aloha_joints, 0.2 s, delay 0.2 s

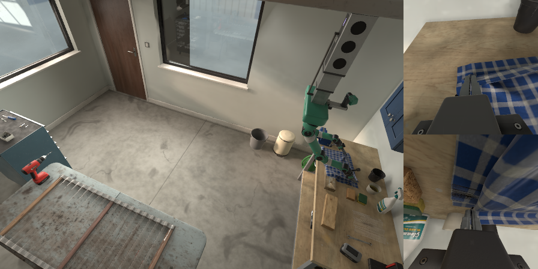R joints 2 32 54 15 -41 159, 595 -182 914, 72 15 -68, -19 98 0, 3. L joints -6 17 79 -9 -49 13, 532 178 912, 73 5 -68, 7 -100 0, 3. Torso joints 372. Base. Camera -387 -1774 2569, -25 66 -70, 92 39 3
[-0.097, 0.292, 1.379, -0.164, -0.863, 0.223, 0.04, 0.042, 0.562, 0.943, 0.269, -0.719, 2.777, 0.04, 0.372, 0.000, 0.000, 0.000]

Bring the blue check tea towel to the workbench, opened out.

[-0.086, 0.318, 1.328, -0.159, -0.837, 0.214, 0.07, 0.030, 0.695, 0.656, 0.312, -0.566, 2.724, 0.07, 0.372, 0.000, 0.000, 0.000]
